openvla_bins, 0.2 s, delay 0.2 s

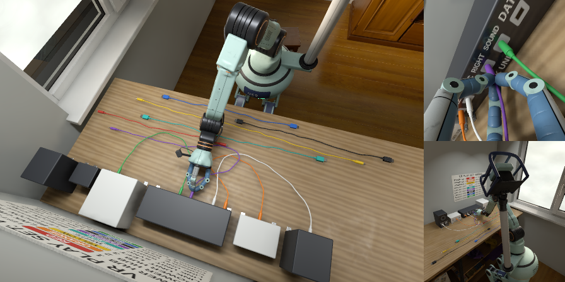R -68 177 832, -26 97 -1, 18 5 98, 2, tips 0 -8 145, 8 5 145, -8 6 145. Base. Camera 1649, -6 -41 -91

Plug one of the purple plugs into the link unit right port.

130 125 129 128 128 128 3 128 118 131 139 134 133 117 134 133 128 128 128
